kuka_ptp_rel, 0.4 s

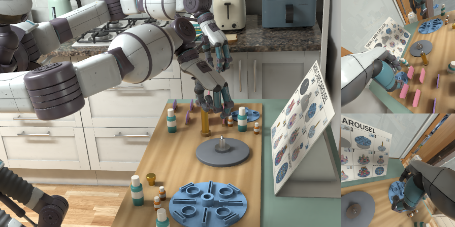R joints 137 32 -96 96 -116 101 -75, 836 -125 221, 3 -1 -100, 70 -72 3, 35, tips 23 20 140, 23 96 141, 9 55 93. L joints 137 60 -96 93 106 -59 -15, 807 301 214, 0 -1 -100, -70 72 -1, 34, tips 21 -31 153, 33 -85 154, 9 -85 154. Torso joints 329. Base. Camera 963 -1377 821, -18 89 -42, 98 16 -8

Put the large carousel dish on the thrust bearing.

R: PTP_REL {A1 -0.39, A2 1.21, A3 -0.27, A4 0.69, A5 -0.50, A6 -0.77, A7 -0.68}
R: GRIP(35.6)
L: PTP_REL {A1 0.02, A2 0.03, A3 0.00, A4 0.05, A5 -0.01, A6 0.00, A7 0.02}
L: GRIP(34.4)
